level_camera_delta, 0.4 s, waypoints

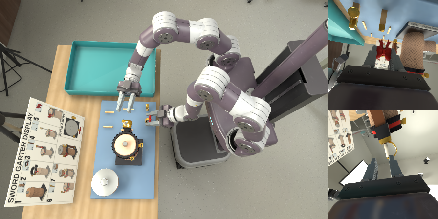R -117 883 322, -18 -2 -98, 97 -15 -18, 34. L -11 1002 315, -81 59 1, -1 0 -100, 37. Base. Camera 1942, 6 94 34, 100 -6 0

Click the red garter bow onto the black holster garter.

R480491521530518496500 L506430438499500499490 B500500500
